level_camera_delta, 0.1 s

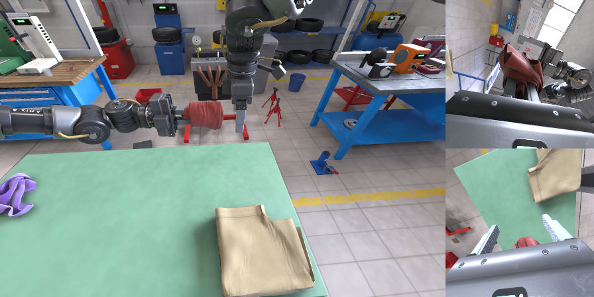R 44 280 408, 0 100 0, 0 0 -100, 92. L -63 267 395, 100 0 0, 0 -99 11, 14. Base. Head 0 45. Camera 1507, 0 71 71, 100 0 0

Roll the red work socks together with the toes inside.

R496500503500500500515 L500500500
